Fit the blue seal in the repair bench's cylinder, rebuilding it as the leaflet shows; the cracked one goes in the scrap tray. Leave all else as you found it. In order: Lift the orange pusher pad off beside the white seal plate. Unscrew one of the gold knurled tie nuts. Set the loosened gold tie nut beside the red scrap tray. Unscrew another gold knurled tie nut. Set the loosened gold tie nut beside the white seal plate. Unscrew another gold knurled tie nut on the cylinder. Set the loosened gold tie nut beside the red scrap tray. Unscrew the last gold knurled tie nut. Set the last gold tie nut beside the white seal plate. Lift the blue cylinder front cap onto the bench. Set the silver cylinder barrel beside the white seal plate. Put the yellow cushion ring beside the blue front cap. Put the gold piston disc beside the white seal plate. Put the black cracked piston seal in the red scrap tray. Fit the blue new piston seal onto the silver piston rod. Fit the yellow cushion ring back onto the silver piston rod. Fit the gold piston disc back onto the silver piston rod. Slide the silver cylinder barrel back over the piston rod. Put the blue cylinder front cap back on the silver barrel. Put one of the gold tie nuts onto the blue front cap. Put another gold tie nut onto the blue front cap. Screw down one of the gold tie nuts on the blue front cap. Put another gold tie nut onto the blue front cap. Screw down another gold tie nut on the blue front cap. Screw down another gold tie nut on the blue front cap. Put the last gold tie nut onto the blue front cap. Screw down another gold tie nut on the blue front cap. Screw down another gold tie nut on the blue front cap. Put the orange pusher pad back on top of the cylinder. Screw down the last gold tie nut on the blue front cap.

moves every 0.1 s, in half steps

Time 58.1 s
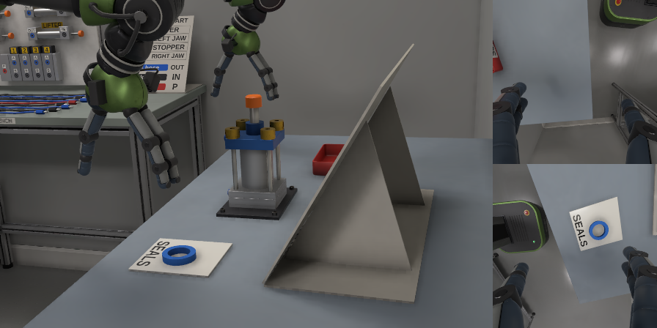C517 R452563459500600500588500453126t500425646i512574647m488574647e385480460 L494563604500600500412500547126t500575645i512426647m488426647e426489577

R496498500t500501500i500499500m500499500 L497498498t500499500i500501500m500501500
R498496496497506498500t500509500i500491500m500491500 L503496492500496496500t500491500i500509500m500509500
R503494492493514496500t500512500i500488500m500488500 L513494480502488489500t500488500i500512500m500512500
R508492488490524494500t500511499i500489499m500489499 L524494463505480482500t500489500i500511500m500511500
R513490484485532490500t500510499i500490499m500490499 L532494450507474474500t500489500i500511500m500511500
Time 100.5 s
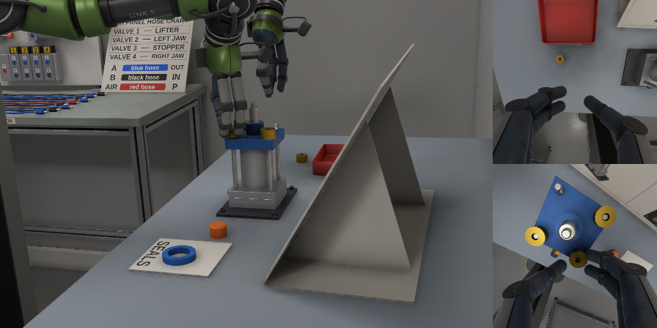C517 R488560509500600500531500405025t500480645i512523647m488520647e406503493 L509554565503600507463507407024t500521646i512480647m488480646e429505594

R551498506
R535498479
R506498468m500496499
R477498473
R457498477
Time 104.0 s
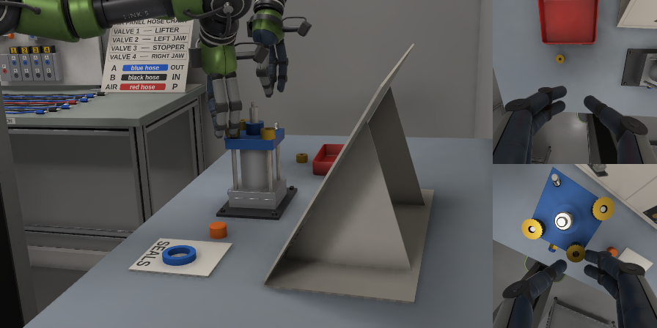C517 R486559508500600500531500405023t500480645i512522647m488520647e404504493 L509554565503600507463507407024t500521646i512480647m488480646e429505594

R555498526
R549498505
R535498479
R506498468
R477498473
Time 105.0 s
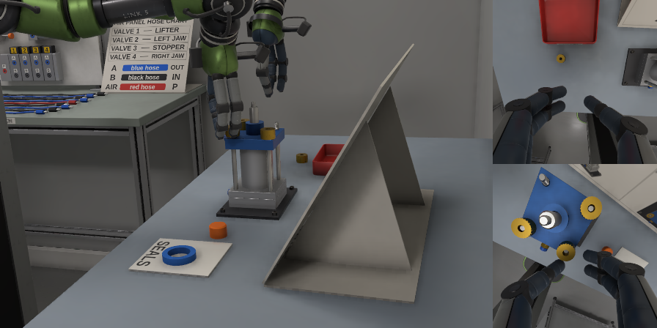C517 R485559504500600500532500405024t500479646i512520647m488520647e405503492 L509554565503600507463507407024t500521646i512480647m488480646e429505594

R510500544t500502500
R531498534
R528498511t500499500
R514500497
hold
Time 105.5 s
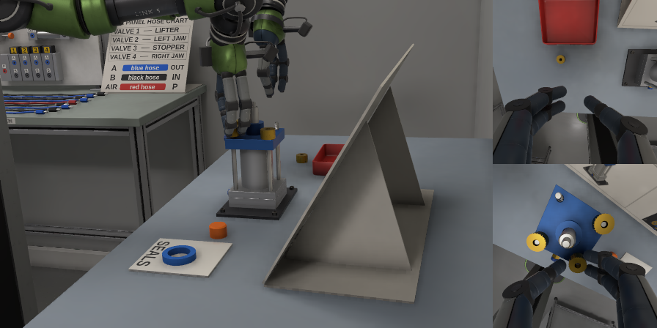C517 R489559508500600500532500405024t500479645i512520647m488520647e408502493 L509554565503600507463507407024t500521646i512480647m488480646e429505594

R499498494
hold
hold
hold
R498500499497510501500
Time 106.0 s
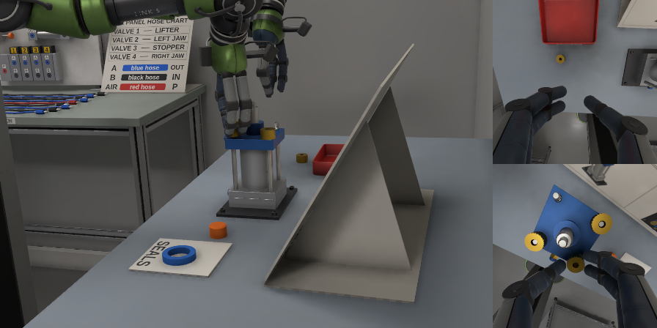C517 R489559508500600500531500405023t500479645i512520647m488520647e408502493 L509554565503600507463507407024t500521646i512480647m488480646e429505594

R497502501496520500500
R497502501492532497500
R496502502492538497500
R499502502492536497500
R499504502494530498500
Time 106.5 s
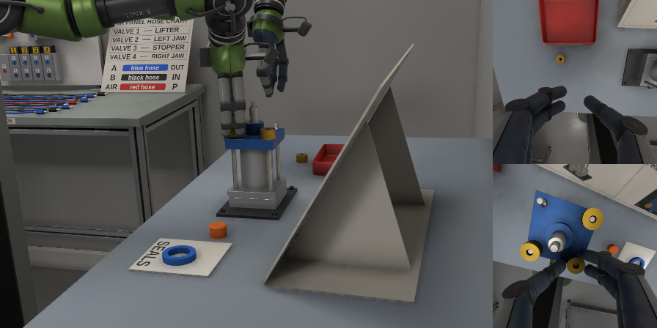C517 R489560508500600495509495401023t500479645i512520647m488520647e404503493 L509554565503600507463507407024t500521646i512480647m488480646e429505594

R500502500494520498500
hold
hold
Rt500504500i500496500m500495500
Rt500505500i500495500
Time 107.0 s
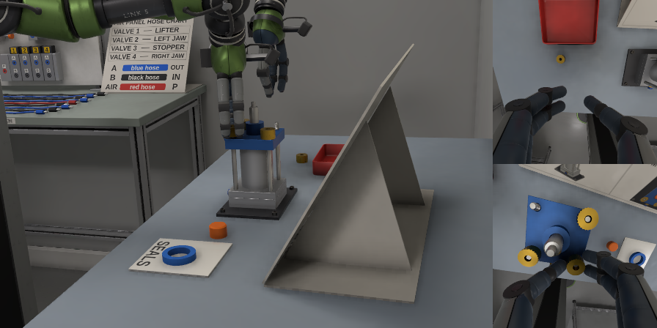C517 R489560508500600493502493400022t500480645i512519647m488519647e403504494 L509554565503600507463507407024t500521646i512480647m488480646e429505594

R497498501t500505500i500495500m500495500
Rt500509496i500493497m500492497
Rt500521490i500483493m500483493
Rt500525486i500480491m500480490
Rt500522489i500483493m500481492
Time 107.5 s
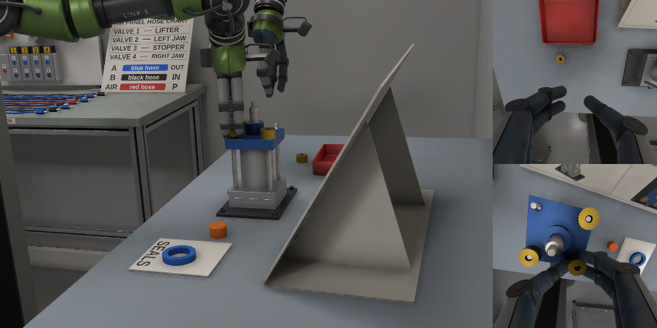C517 R489560508500600493502493400012t500486644i512514646m488515646e403504494 L509554565503600507463507407024t500521646i512480647m488480646e429505594

Rt500522489i500482492m500480491
Rt500523488i500480491m500479490
Rt500524488m500478490
R497498498500492500500
R497498498500458500500
R494496498500424500500
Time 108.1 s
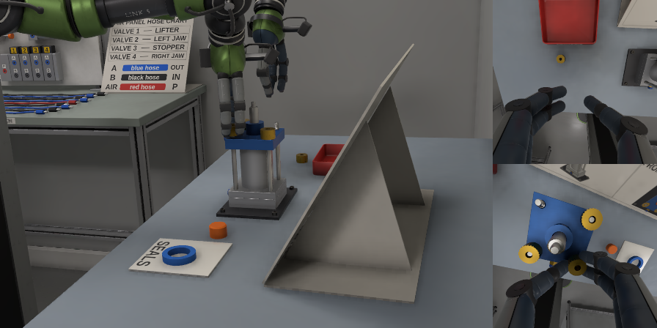C517 R489560508501600493515493401011t500486644i512514646m488514646e404504494 L509554565503600507463507407024t500521646i512480647m488480646e429505594

R496490500502428501500m500479490
R497482498502456501500 L496498495500502500500
R498470499 L495492475500510500500
R498464496500498500500 L494486451499518502500
R498470477500508500500 L491478421499528502500
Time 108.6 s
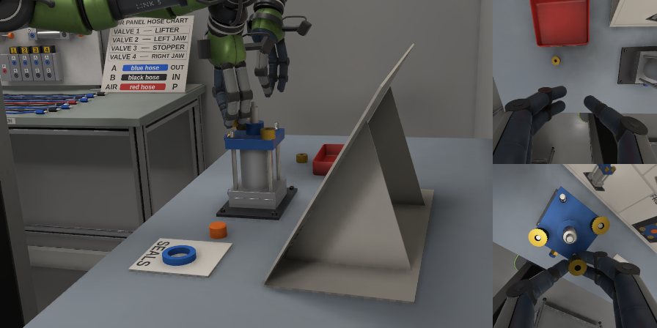C517 R489555508503600494539493408011t500486644i512514646m488515646e408502494 L509553560503600506457507410024t500521646i512480647m488480646e430505593

R496488450500520500500t500523488 L490474401499536502500
R498518418500532500500 L487470387498540503500
R499544395500542500500 L487470380496542502500
R499562383500546500500 L485468379496544502500
R500568379498548499500 L485468379496544502500
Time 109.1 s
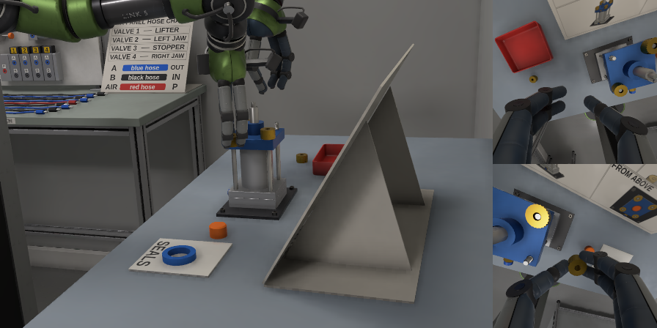C517 R489561492501600494518494402011t500486644i512514646m488515646e406503489 L507547539503600504435505424024t500521646i512480647m488480646e438502584

R497570379498548499500 L486468382496544502500
R497570379498548499500 L486470382496542502500
R499570380498548499500 L486476384494542501500
R500568379498548499500 L488486390494540501500
R499568380498548499500 L490514405496542502500
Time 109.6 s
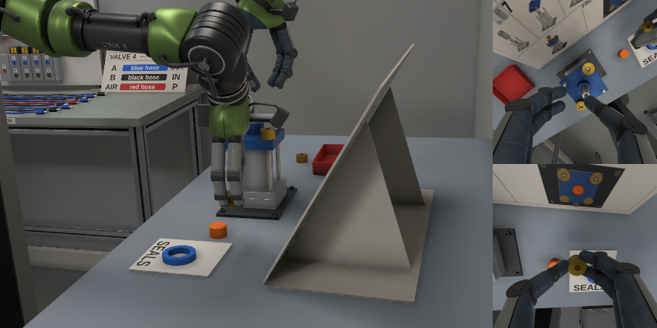C517 R489576466498600494483493402011t500486644i512514646m488515646e407501481 L504542513502600501415502448024t500521646i512480647m488480646e447494571

R498564385498546499500 L492542424500540504500
R499556402498540499500 L493562452500534504500
R499542423498532499500 L496562476499522502500
R498524456498520499500 L496542495
R497510482 L496520502498504499500
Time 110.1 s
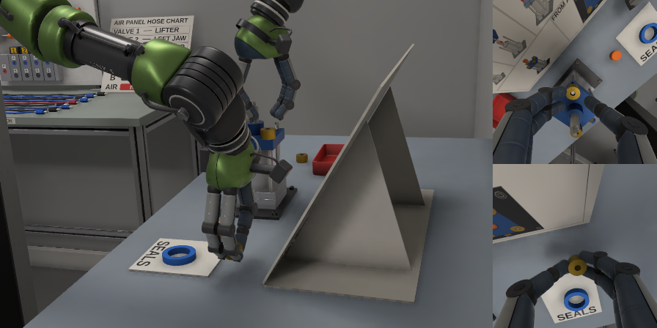C517 R489588445496600495456493410011t500486644i512514646m488515646e413497472 L504553502500600501405500468024t500521646i512480647m488480646e452487562

L497504505
hold
hold
hold
hold
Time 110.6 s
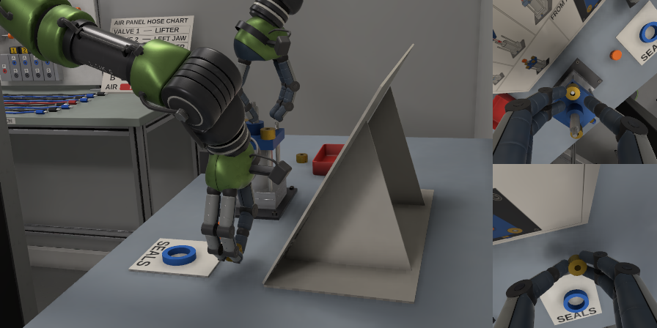C517 R489588445497600494455493411011t500486644i512514646m488515646e413497471 L503554503500600500405500468024t500521646i512480647m488480646e452487562

hold
R500496504t500522489m500478489
hold
L498498503
hold
hold
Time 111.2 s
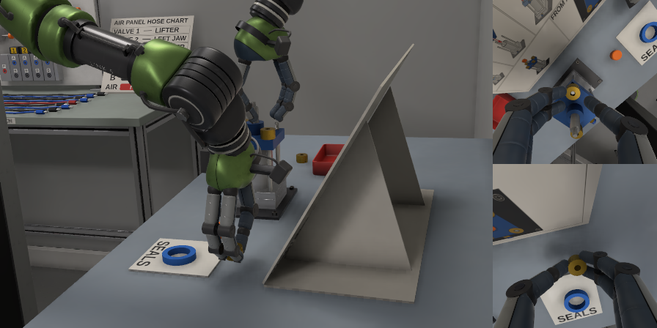C517 R490588445497600494455493411011t500486644i512514646m488514646e413497471 L503554503500600500405500468024t500521646i512480647m488480646e452487562

R498512503496500502500t500523489i500479490 L500514504
R500524504491500506500 L498528506
R500532504 L498536506
R500526504493500503500t500518492i500484493m500483492 L497532508
R498516503t500506498i500495498m500494498 L489520521
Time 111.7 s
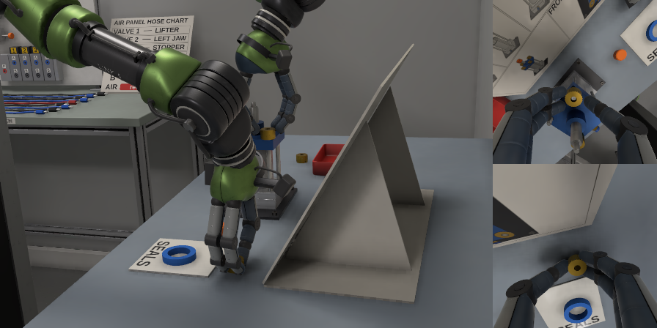C517 R490593445494599490456488411012t500485644i512514646m488515646e417495471 L504559503500600500405500468024t500521646i512480647m488480646e453486561

R496506502t500499500i500501500m500501500 L482510536
Rt500498500i500502500m500502500 L498502537
Rt500496501i500502500m500502500 L521500523
Rt500496501 L528498494
R498498503 L522498469
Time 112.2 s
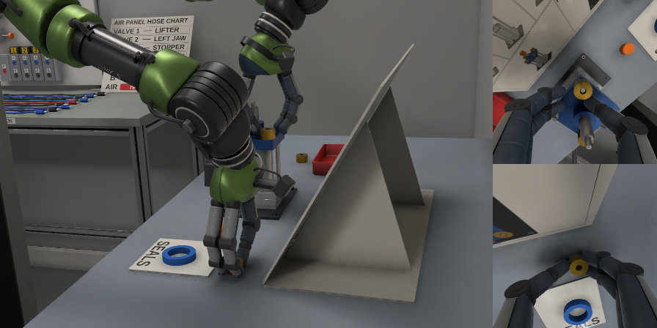C517 R490593445494599489456488411017t500485643i512518646m488519647e417495471 L505560507500600500405500468025t500521646i512479647m488480646e453488564

R497478505t500495501m500500499 L524498459
R495452508500502500500i500500499 L532496454
R487422520501510498500t500499500 L511496457t500495499
R479402536504516498500t500501500 L478496467t500491498
R468390553504522498500t500500501i500501501m500501501 L454498497t500492498
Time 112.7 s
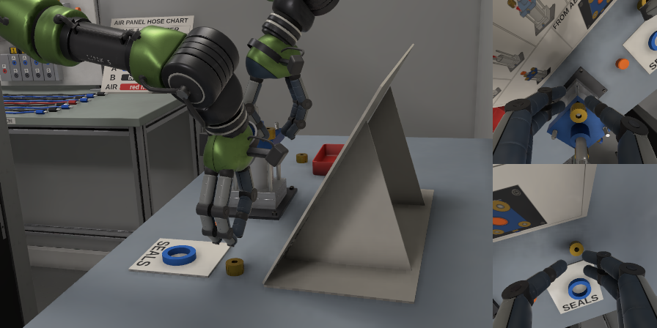C517 R488581449495599491451489414020t500481644i512518645m488519646e408500476 L506561498500600500405500468024t500521645i512480647m488480646e459479556

R462382563504524498500t500499501 L452498531t500498500
R458380566504526498500i500501501 L465496558t500501500
R463384562504524498500 L481496564
R469402552504522498500t500499500i500501500 L506498549m500505499
R477424540503516499500 L528500527i500505499m500502500
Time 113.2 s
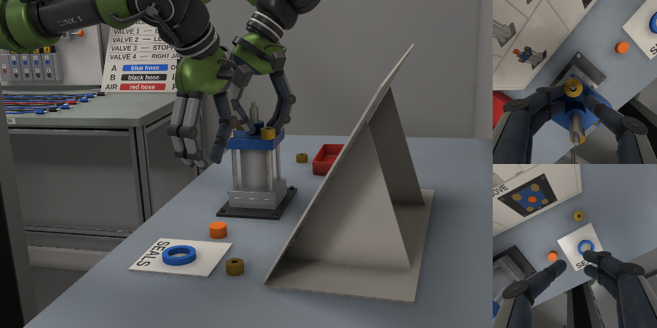C517 R481559460496600494437492422022t500480645i512519646m488520647e393506485 L502560507501600500405500468026t500521645i512477647m488479647e450490565

R485454526503510499500 L530500493
R492478512 L522500469i500501499
R497492505 L524500459
L532496454t500499500
L514496457t500495499
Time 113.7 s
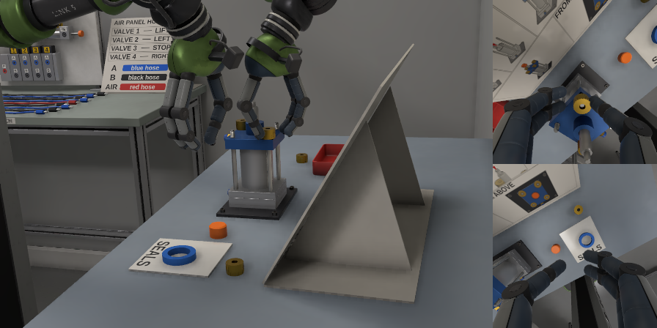C517 R479553463496600495434493425023t500479645i512520646m488520647e391507486 L508560501500600500405500469030t500527647i512480646m488480647e458481558

L479498465t500492499
L457500496t500493499
L452498531t500498500
L466494557t500501500
L478496564
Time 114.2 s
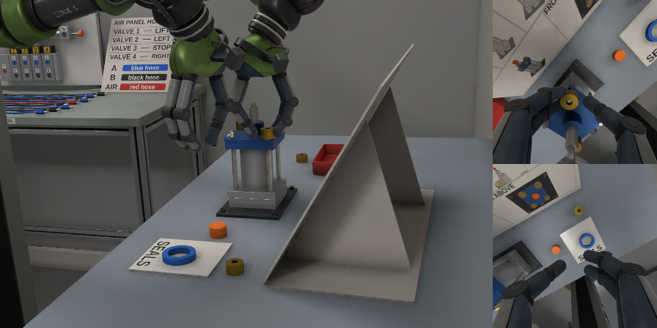C517 R479553463496600495434493425023t500479645i512520646m488520647e391507486 L502560503501600500405501468026t500520645i512478647m488478647e452487561

L506498549
L527502529i500504500
L530500493
L522498469i500501500
L523498457
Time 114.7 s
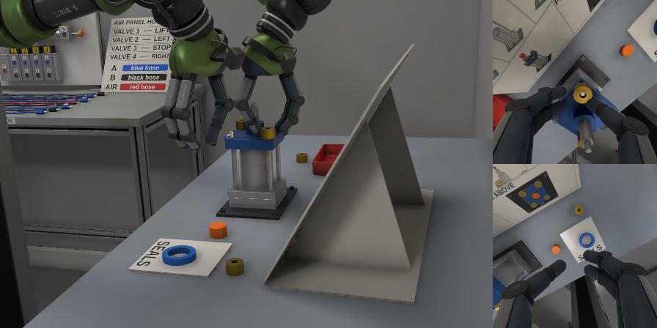C517 R479553463495600495434493425023t500479645i512520646m488520647e391507486 L505560506499600500405500469027t500524646i512480647m488480647e454486562

L532496454
L512496455t500495499
L479496465t500491498
L457498496t500492498
L453498532t500498500
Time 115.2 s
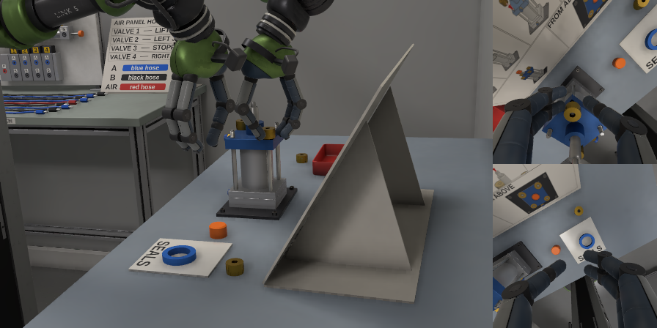C517 R480554463495600495434493425023t500479645i512520646m488520647e391507486 L505560499500600500405500468022t500519645i512480647m488480647e457481557

L466496557t500501501
L478498564
L506498549
L527500529
L530498493
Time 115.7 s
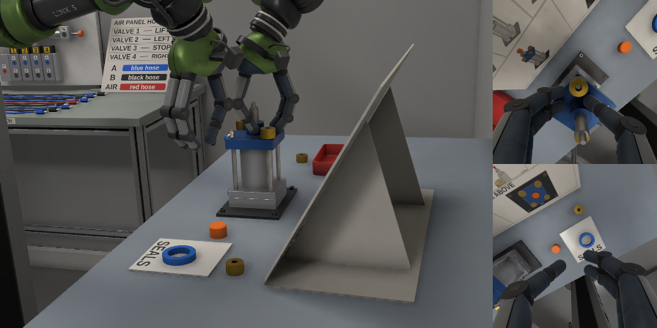C517 R479553463496600495434493425023t500479645i512520646m488520647e391507486 L504560508500600500405500468024t500521646i512479647m488480647e451489565

L522500469
L523500457
L532498454t500499499
L514496457t500495498
L481496466t500492498
